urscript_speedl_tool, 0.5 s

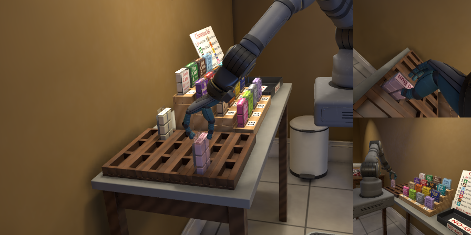R 28 355 890, 0 100 0, -93 0 36, 34, tips 12 16 105, 18 62 105, 4 63 105. Base. Camera 1259, -3 32 95, 100 10 0

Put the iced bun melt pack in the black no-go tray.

speedl(in_tool([0.001, 0.001, 0.031, 0.00, 0.00, 0.00]), a=5)
rq_move(149)
set_thumb([0.000, 0.000, 0.000])
set_index([0.000, 0.000, 0.000])
set_middle([0.000, 0.000, 0.000])
set_base([0.000, 0.000, 0.000])
